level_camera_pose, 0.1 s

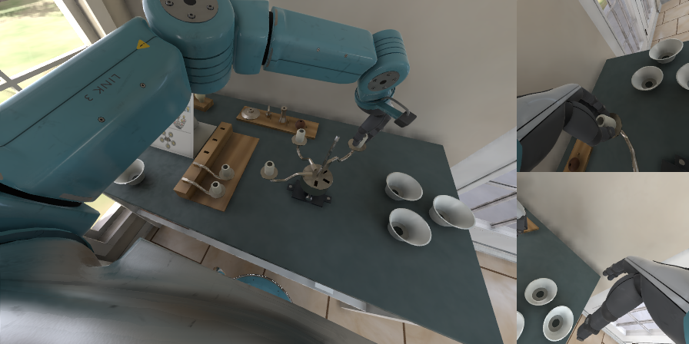R 528 198 198, 0 100 0, 35 0 94, 96, tips 15 -12 123, 21 106 124, 4 106 125. L 277 334 334, -7 100 -5, -84 -8 -54, 18, tips 15 -30 124, 21 -63 125, 3 -62 125. Base. Head 20 56. Camera 507, 0 83 56, 100 0 0
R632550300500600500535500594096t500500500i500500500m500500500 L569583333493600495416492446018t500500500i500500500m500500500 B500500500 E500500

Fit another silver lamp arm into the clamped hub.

L569585333493600495416492446002t501485495i499509497m500506498
